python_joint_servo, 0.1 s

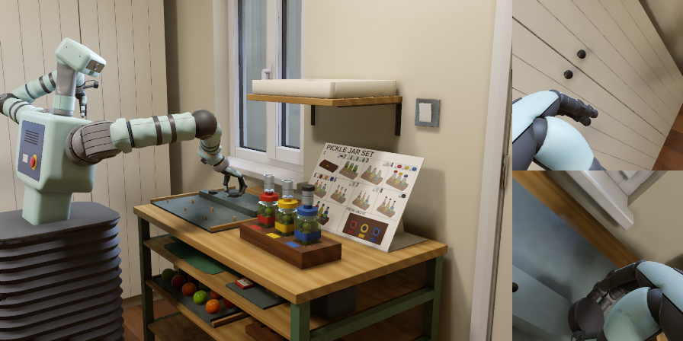R joints 102 45 -102 87 -141 72 -105, 632 -142 65, 0 -1 -100, 95 -30 0, 31, tips 13 18 104, 20 62 105, 5 61 105. L joints 125 127 -77 131 -161 155 -160, 306 469 345, 0 -1 -100, -41 -91 1, 81, tips 13 10 103, 18 -89 104, 3 -90 105. Torso joints 199. Base. Camera -505 -1668 525, 62 76 -19, 77 -63 -1
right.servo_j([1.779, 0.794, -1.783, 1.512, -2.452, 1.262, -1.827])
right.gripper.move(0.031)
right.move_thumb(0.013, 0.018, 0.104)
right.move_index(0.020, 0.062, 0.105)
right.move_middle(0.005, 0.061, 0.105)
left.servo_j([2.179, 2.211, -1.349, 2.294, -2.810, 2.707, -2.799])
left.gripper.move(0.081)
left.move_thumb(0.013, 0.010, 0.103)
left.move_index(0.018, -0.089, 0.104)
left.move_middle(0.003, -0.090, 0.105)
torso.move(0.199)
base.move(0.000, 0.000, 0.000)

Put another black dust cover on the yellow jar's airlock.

right.servo_j([1.829, 0.903, -1.791, 1.609, -2.429, 1.298, -1.842])
right.gripper.move(0.017)
right.move_thumb(0.014, 0.027, 0.103)
right.move_index(0.020, 0.056, 0.104)
right.move_middle(0.005, 0.057, 0.104)
left.servo_j([2.178, 2.210, -1.347, 2.296, -2.810, 2.710, -2.799])
